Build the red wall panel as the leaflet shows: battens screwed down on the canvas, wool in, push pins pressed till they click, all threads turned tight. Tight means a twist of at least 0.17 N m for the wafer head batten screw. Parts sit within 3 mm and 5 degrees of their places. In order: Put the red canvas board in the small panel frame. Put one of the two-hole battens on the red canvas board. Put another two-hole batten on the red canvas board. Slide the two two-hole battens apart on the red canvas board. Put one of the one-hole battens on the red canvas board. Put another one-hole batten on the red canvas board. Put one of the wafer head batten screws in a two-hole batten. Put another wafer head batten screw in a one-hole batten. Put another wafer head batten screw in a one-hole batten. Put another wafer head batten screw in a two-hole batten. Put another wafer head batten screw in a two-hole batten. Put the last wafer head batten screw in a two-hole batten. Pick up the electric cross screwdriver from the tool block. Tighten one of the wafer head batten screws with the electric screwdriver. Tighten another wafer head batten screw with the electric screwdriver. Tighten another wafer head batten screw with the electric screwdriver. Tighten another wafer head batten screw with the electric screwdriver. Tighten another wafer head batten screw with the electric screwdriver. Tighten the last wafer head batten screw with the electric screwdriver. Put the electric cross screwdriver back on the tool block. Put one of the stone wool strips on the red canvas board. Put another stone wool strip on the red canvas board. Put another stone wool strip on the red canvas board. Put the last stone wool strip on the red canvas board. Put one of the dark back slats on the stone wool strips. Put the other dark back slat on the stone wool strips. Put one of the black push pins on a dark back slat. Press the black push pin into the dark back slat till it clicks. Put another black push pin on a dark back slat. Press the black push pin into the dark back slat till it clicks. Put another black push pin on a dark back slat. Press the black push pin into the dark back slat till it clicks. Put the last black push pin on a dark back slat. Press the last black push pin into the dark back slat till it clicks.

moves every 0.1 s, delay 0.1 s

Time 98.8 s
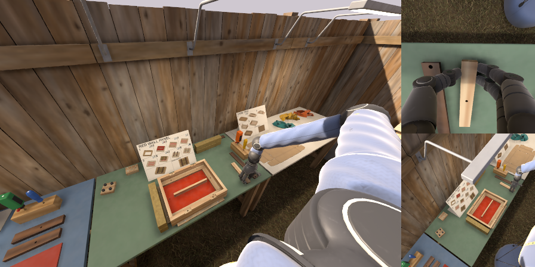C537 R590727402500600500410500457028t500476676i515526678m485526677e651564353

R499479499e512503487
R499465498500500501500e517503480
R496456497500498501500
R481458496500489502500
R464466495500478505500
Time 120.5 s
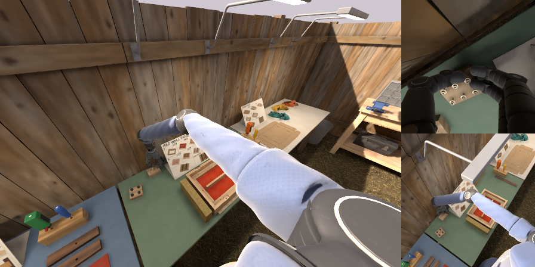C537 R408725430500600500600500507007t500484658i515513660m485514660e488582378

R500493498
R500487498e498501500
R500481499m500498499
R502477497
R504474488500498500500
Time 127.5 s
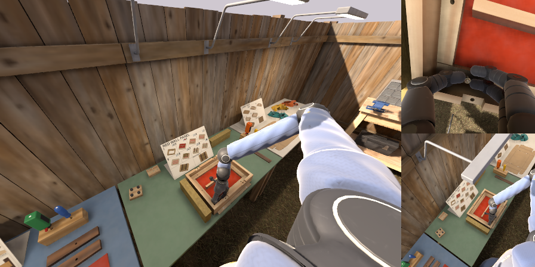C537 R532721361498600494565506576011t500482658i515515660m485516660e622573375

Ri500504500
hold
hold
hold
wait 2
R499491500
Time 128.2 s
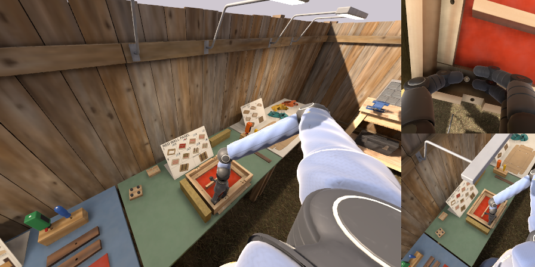C537 R532721361498600494565506576018t500479658i515520660m485520660e622573375

R498482501
R497471501
R494464502500501499500
R480465506500505499500e491484508
R464473509500510499500e471488518
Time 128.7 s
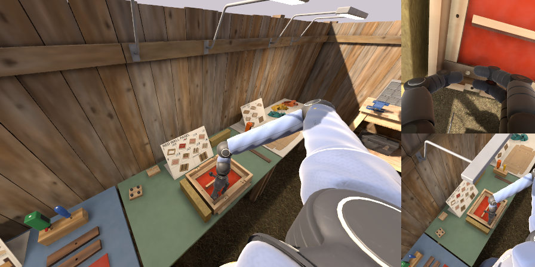C537 R528707363498600494567506574018t500479658i515520660m485520660e623567375

R447486513500515498500
R436494517500519498500
R432499518501520499500
R432498517501520499500e439505523
R434498516501520499500e439506519
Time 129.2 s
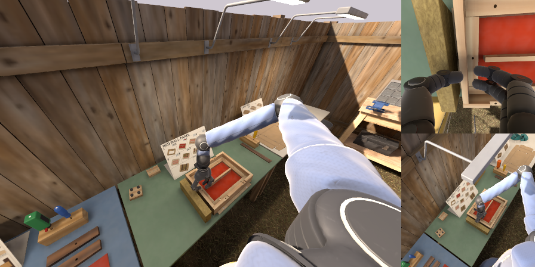C537 R497704371499600495588504548018t500479658i515520660m485520660e593568388

R432497516501521499500e439506516
R433498516502521500500e439507512
R432498517502520500500
R433499518501520499500
R433499517501520499500
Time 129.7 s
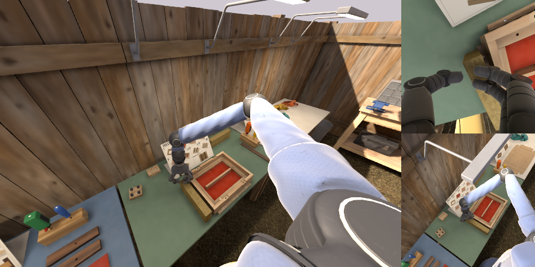C537 R462703381499600496599501512018t500479658i515520660m485520660e559571395

R433499516502520500500
R433498518502520500500
R436501523502521499500
R438505528502522499500
R446511535502522500500e445515488
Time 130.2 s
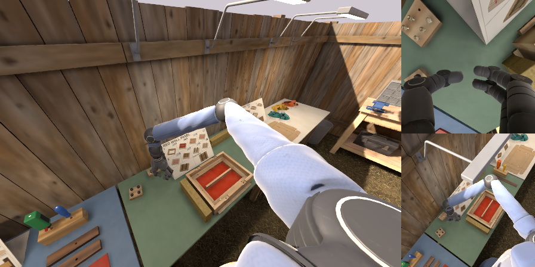C537 R428704392500600497597499474018t500479658i515520660m485520660e527577392

R455515541502521500500e451516486
R468516541502518500500e460517486
R478516536503515500500e469516487
R487512529503511501500e477512491
R492509521502507501500
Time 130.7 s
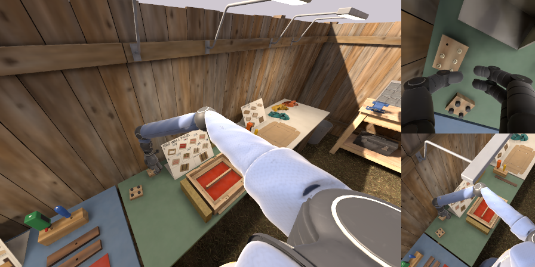C537 R411713411501600498584499446018t500479658i515520660m485520660e507584385

R497505514502504500500
R498503508502503500500
hold
hold
R500498499
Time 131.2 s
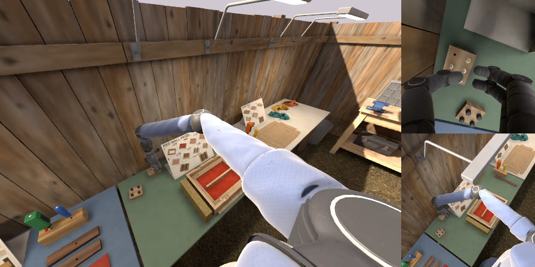C537 R410715416500600500581500442018t500479658i515520660m485520660e504585384

hold
hold
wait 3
R504500505
R508503511
R511508514
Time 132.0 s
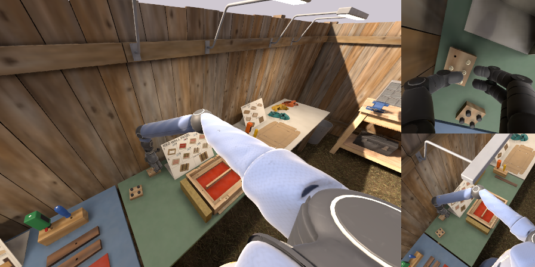C537 R412716419500600500581500442018t500479658i515520660m485520660e505586384

R510512512
R506513507
R501512502
R500511499
R500509498
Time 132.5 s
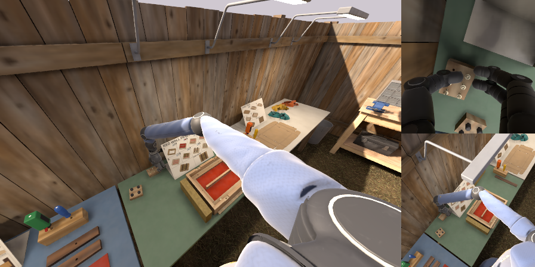C537 R414723422501600500581499442018t500479658i515520660m485520660e504590383

R500506498
R500503499
R500501499
hold
hold
Rt500505500i500496500m500496500
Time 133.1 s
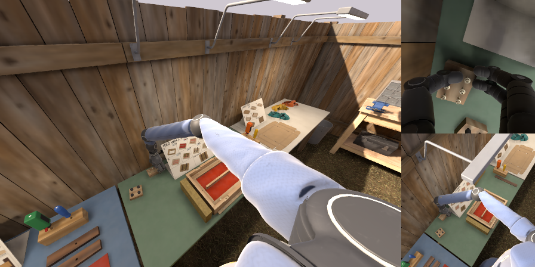C537 R414725422500600500581500442018t500479658i515520660m485520660e504591382

Rt500506500i500495500m500495500
hold
Rt500499500i500501500m500500501
Rt500499500i500499500m500499500
hold
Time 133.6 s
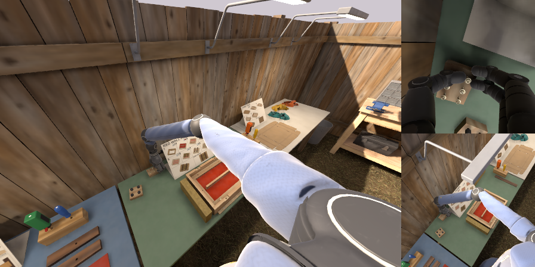C537 R414725422500600500581500442010t500483658i515516660m485515660e504591382

Rt500501500i500499500
hold
hold
Ri500499500
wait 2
R500493499t500501500
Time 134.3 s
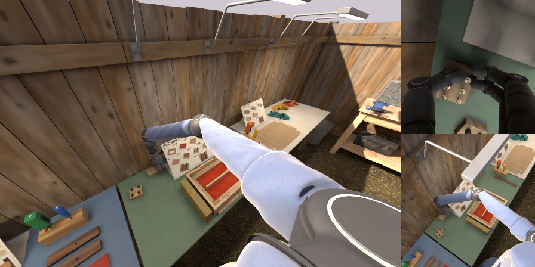C537 R414725422500600500581500442009t500484658i515514660m485515660e504591382

R500487499m500499500
R498483500
R495481501
R491475504
R488467506
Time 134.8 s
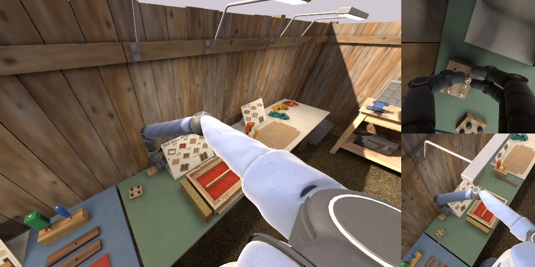C537 R413718423500600500581500442008t500484658i515514660m485515660e504586383

R491457504
R496450500
R502445498e505463508
R507446495499500500500e509455508
R518449489e519452511
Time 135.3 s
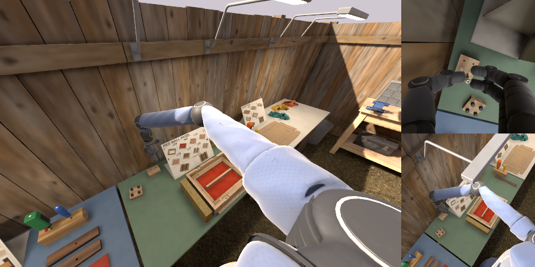C537 R411694425500600501581501442008t500484658i515514660m485515660e508568388

R533458482499501499500e537461513
R548474474e552478514
R559488469499502499500e561491513
R562495467e563496510
R563499465498502500500e564499506
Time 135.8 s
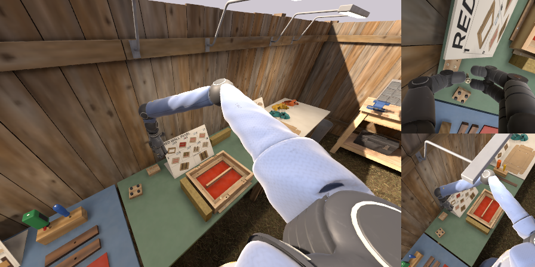C537 R433678414500600501580501440008t500484658i515514660m485515660e537553395

R563502465498502499500
R563500466499502499500
R564502464
R564500465499502499500
R564500465
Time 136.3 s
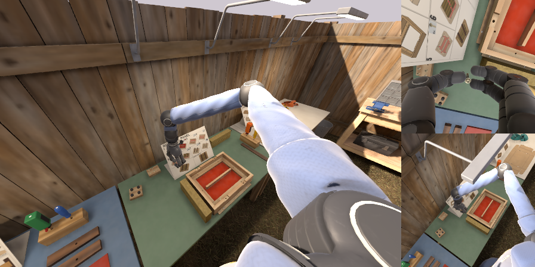C537 R469680395500600501578501437008t500484658i515514660m485515660e570555394

R563501465498502499500e561501489
R562504465e559501486
R559510468499502499500e555505484
R549524473
R537538479
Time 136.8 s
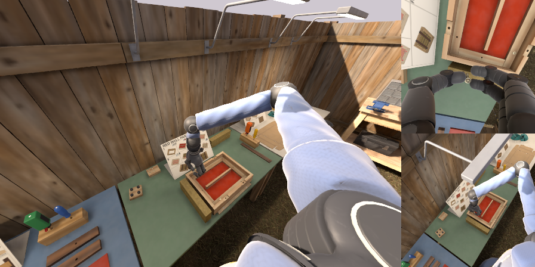C537 R499684379500600501576501435008t500484658i515514660m485515660e598557388

R521545487
R509544494
R502535498
R501525498
R501515498
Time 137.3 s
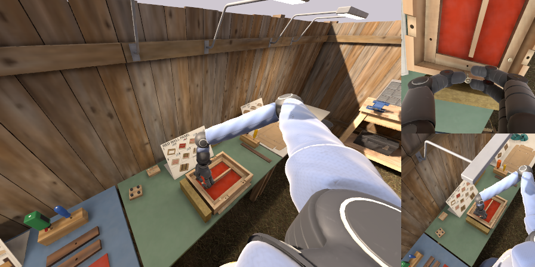C537 R505704376501600499576499435008t500484658i515514660m485515660e600569386

R501509497
R499503498
R499500499
hold
hold
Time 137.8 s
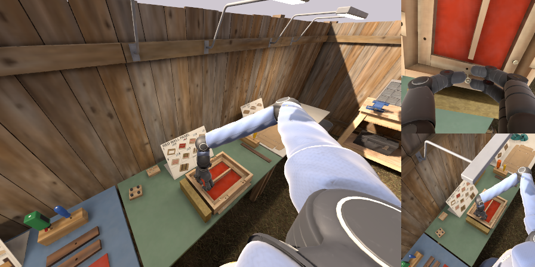C537 R505708376500600500576499435008t500484658i515514660m485515660e600571386

hold
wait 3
R500504498501502501500
R500510498502503501500
R501513498502504501500
R500512499502503501500
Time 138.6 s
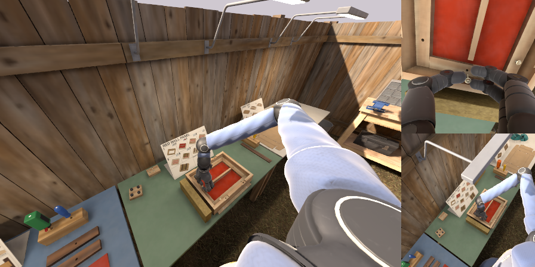C537 R506712376499600501573501432008t500484658i515514660m485515660e600574386

R500509499501502500500
R499507498501501500500
R499505498
R500503499
R500500499
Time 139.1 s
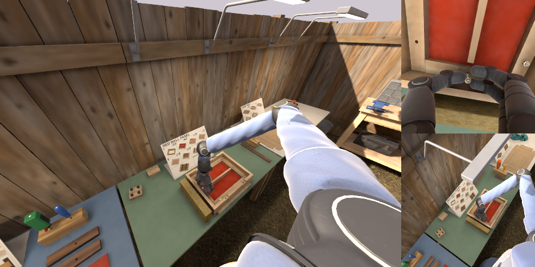C537 R506716376499600503572503431008t500484658i515514660m485515660e600576385

hold
hold
R499499499
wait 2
R499500498
R498501497
R498503497
R499504498
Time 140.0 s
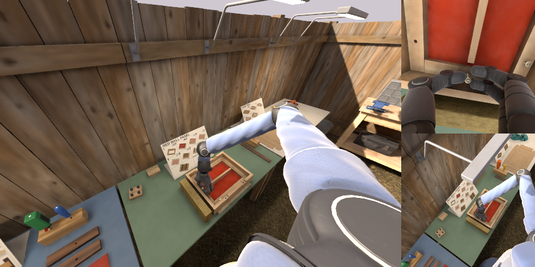C537 R505717376499600503572503431008t500484658i515514660m485515660e599577385

R500504499
R500504499
hold
hold
R500498499
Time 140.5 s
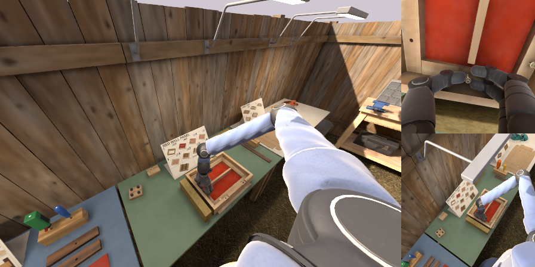C537 R505719376499600503572503431008t500484658i515514660m485515660e599578385

hold
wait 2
Rt500499500i500501500m500501500
Rt500497500i500503500m500503500
Rt500496500i500504500m500504500
Rt500496500i500505500m500504500
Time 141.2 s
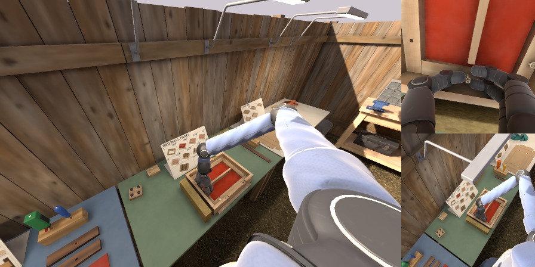C537 R505719376499600503572503431011t500482658i515516660m485516660e599578385

Rt500497500m500503500
hold
hold
hold
R501491499
R502481500
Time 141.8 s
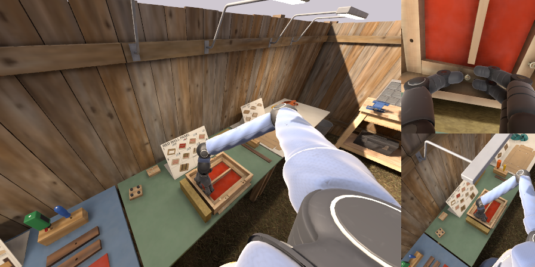C537 R505719376499600503572503431018t500479658i515520660m485520660e599578385

R502469501
R498463501
R481465504500499500500
R462475506499497499500e466488514
R443487510499496499500e445494519
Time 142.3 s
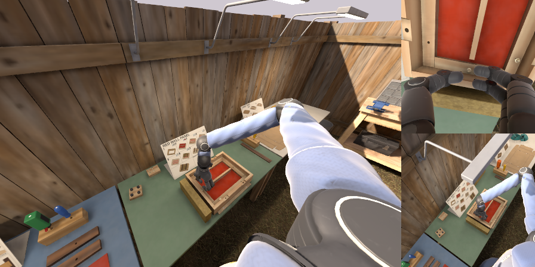C537 R501704378498600503573504431018t500479658i515520660m485520660e595570388

R433496511499495499500
R429500511500495499500
R430499511500495500500
R432499510500495500500e435504507
R432499511500495500500e436502504
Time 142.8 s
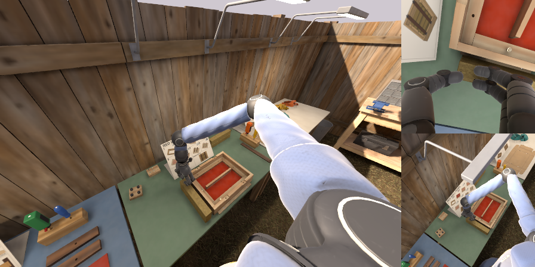C537 R463703384500600501579501439018t500479658i515520660m485520660e561572394

R431502514501495500500e434506500
R432505518501495500500e438507497
R434508521500495501500e438507494
R435510525500495501500e438510490
R440511529501495501500e439511487
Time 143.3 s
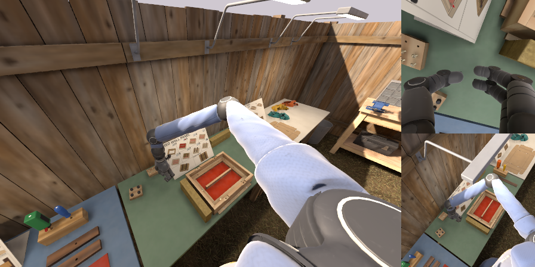C537 R431706393500600499584499446018t500479658i515520660m485520660e526575392

R445513530501495501500
R453513527501496501500
R461511523502497500500
R471508518502498501500
R478505513502498501500
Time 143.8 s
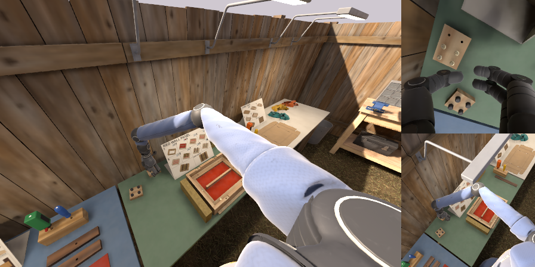C537 R406713407501600499588499452018t500479658i515520660m485520660e499580383

R488503508
R492502504
hold
hold
hold
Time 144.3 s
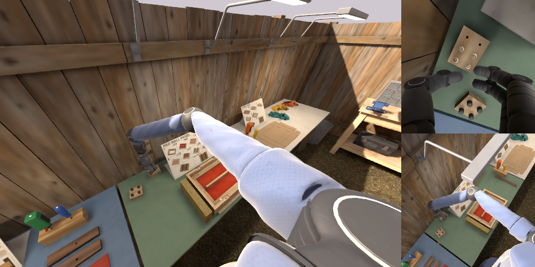C537 R400715410500600500588500453018t500479658i515520660m485520660e495581381

hold
hold
hold
R500506498
R500514498
R500517498
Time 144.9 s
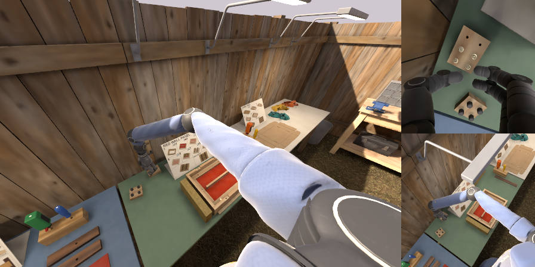C537 R401718410500600500588500453018t500479658i515520660m485520660e494584380

R499514499500500500500
R500512499
R500510498
R500506499
R500503499
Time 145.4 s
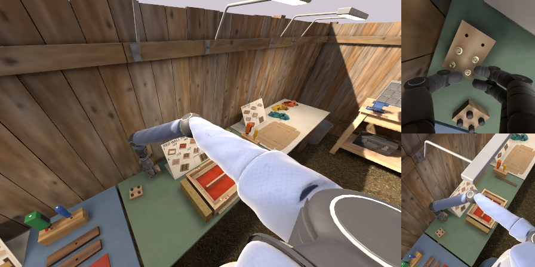C537 R400725410500600500588500453018t500479658i515520660m485520660e492588378

R500501499
hold
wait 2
Rt500506500i500495500m500495500
hold
Ri500495500m500495500
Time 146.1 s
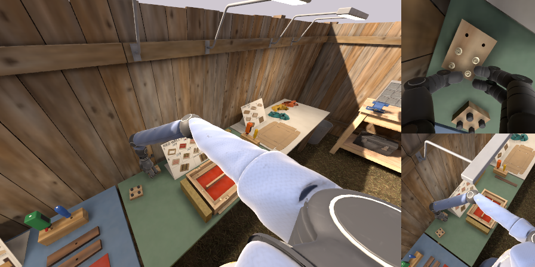C537 R400725410500600500588500453011t500483658i515517660m485517660e492588378

Rt500499500i500499500m500499500
Rt500499500m500499500
hold
Rt500501500i500499500
Rt500502500i500497500m500498500
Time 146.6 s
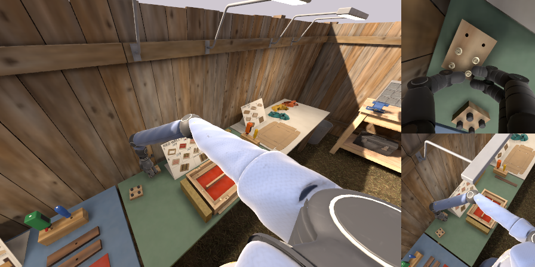C537 R400725410500600500588500453009t500483658i515516660m485515660e492588378

Rt500501500i500499500m500499500
hold
Rt500501500i500499500m500499500
R500497499
R500492499i500499499
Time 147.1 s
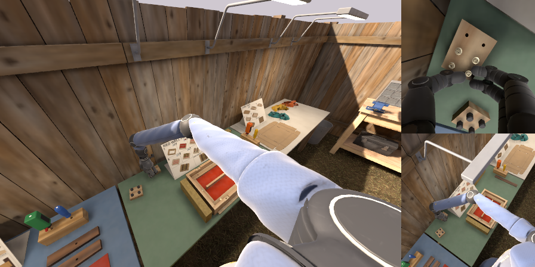C537 R400725410500600500588500453007t500484659i515515660m485513660e492588378

R500486498t500501499i500499499
R500480498
R502476498
R509474495500501500500
R520472491500503500500t500501500
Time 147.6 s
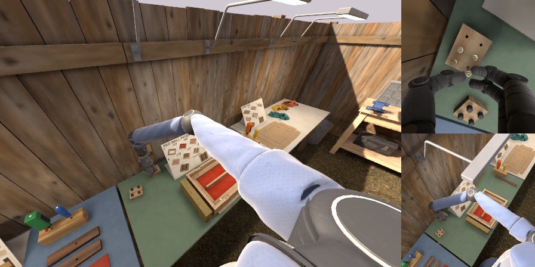C537 R401717410500600500588500453006t500485658i515514660m485513660e497582382

R536468486500504500500
R548466482499506500500
R556467483499507499500
R560473486499507499500
R562482492499506499500
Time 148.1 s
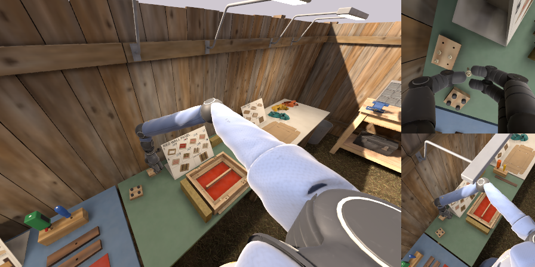C537 R426699403499600502583502444006t500485658i515514660m485513660e527572392

R565491499498507499500e559492508
R566499505498507499500
R567503508499506499500
R567505509499506499500
R566505509499507500500
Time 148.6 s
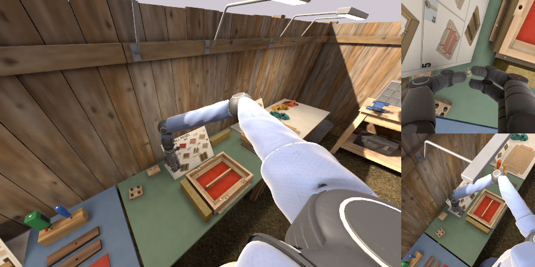C537 R461699406500600501576501435006t500485658i515514660m485513660e560569395

R566505509499507500500
R566505509500506499500e555498491
R566505509500506499500e556497488
R564504508500506499500e554499486
R566505509499507499500e555501483
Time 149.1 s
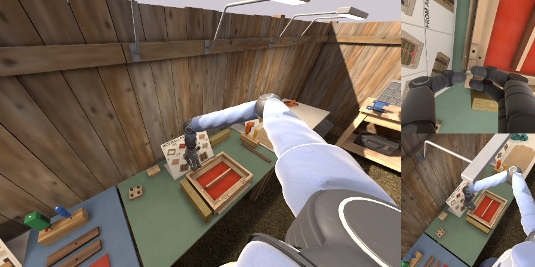C537 R492702411500600500568500427006t500485658i515514660m485513660e590569389

R566504509500507500500e554498481
R565504509500506500500
R565504509500506499500
R566504509500506499500
R566504509500507500500e545498475
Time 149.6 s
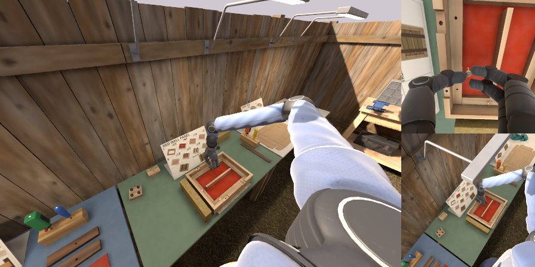C537 R526705416500600500559500419006t500485658i515514660m485513660e617568378

R563504509500507500500e540497476
R559503508500506499500e534498478
R551503507501505499500e529499480
R541503506501504500500e522499484
R529504504
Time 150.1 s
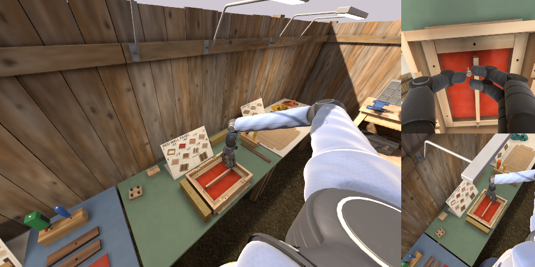C537 R556707422500600500550500413006t500485658i515514660m485513660e634566367

R518505502500502499500
R508506500
R502505499
hold
R499499498
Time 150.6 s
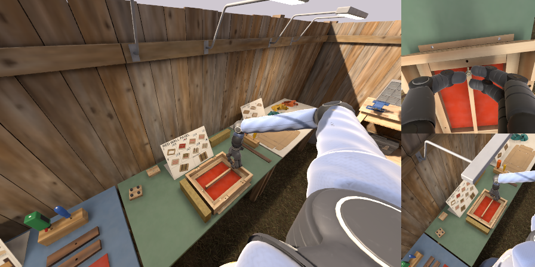C537 R563711423501600500548500412006t500485658i515514660m485513660e636567366

hold
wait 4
R499498499
hold
hold
hold
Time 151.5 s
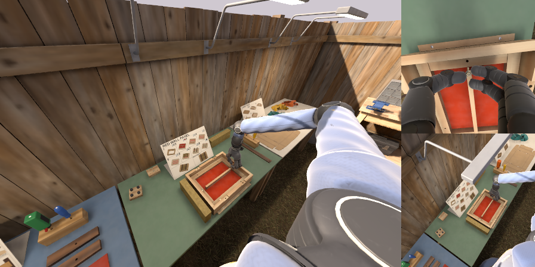C537 R563711423501600500548500412006t500485658i515514660m485513660e636567366

hold
R500498499500500501500
hold
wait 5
R503502501500499500500
R506507504499499501500
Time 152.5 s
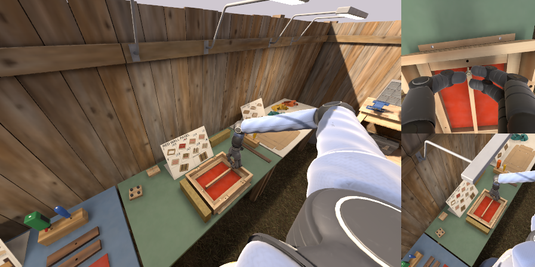C537 R564712423500600500549500413006t500485658i515514660m485513660e636568366

R506509504
R504507503
R501505500
R500504499
hold
